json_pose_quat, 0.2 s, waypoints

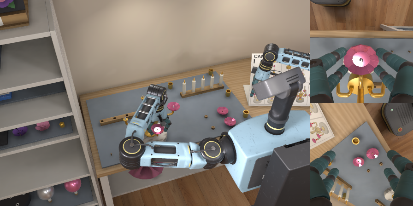R 463 -219 238, 5 8 -100, -81 59 0, 88, tips 19 -52 131, 19 52 132, -19 51 131, -19 -52 132. L 402 328 201, 3 0 -100, 0 100 0, 48, tips 18 32 131, 19 -33 131, -19 -33 131, -19 32 131. Base. Camera -555 615 1285, 70 -21 -68, -30 -95 -3
{"right": {"position": [0.463, -0.219, 0.238], "rotation": [0.042, -0.453, 0.890, 0.024], "gripper": 0.088, "thumb": [0.019, -0.052, 0.131], "index": [0.019, 0.052, 0.132], "middle": [-0.019, 0.051, 0.131], "ring": [-0.019, -0.052, 0.132]}, "left": {"position": [0.402, 0.328, 0.201], "rotation": [0.014, -0.002, 1.000, 0.000], "gripper": 0.048, "thumb": [0.018, 0.032, 0.131], "index": [0.019, -0.033, 0.131], "middle": [-0.019, -0.033, 0.131], "ring": [-0.019, 0.032, 0.131]}, "base": [0.000, 0.000, 0.000]}

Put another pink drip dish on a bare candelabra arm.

{"right": {"position": [0.463, -0.218, 0.239], "gripper": 0.089, "index": [0.019, 0.053, 0.131], "middle": [-0.019, 0.052, 0.131]}, "left": {"position": [0.403, 0.327, 0.195], "gripper": 0.034, "thumb": [0.019, 0.023, 0.128], "index": [0.021, -0.017, 0.128], "middle": [-0.017, -0.018, 0.128], "ring": [-0.017, 0.017, 0.128]}}
